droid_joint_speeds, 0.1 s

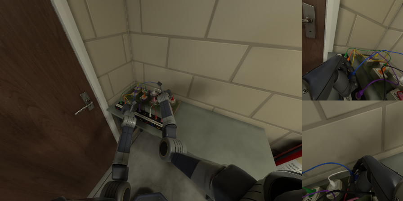R joints -22 54 35 44 -56 -34 96, 800 -157 99, 72 33 -61, 44 -90 4, 1, tips 18 34 106, 19 57 108, 6 44 64, -10 42 58, -22 41 53. L joints -40 28 33 75 -41 -37 93, 682 84 72, 70 -44 -56, -57 -82 -7, 1, tips 18 -34 106, 19 -57 108, 7 -44 65, -10 -42 58, -22 -41 52. Torso joints 605. Base. Camera 119 -7 625, 75 -6 -66, -8 -100 0

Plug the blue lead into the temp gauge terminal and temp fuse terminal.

[0.00, -0.08, -0.03, -0.02, -0.14, 0.16, 0.22, 1.00, 0.000, 0.000, 0.000, 0.000, 0.000, 0.000, 0.000, 0.000, 0.000, 0.000, 0.000, 0.000, 0.000, 0.000, 0.000, 0.00, 0.00, 0.00, 0.00, 0.00, 0.00, 0.00, 1.00, 0.000, 0.000, 0.000, 0.000, 0.000, 0.000, 0.000, 0.000, 0.000, 0.000, 0.000, 0.000, 0.000, 0.000, 0.000, 0.000, 0.000, 0.000, 0.00]
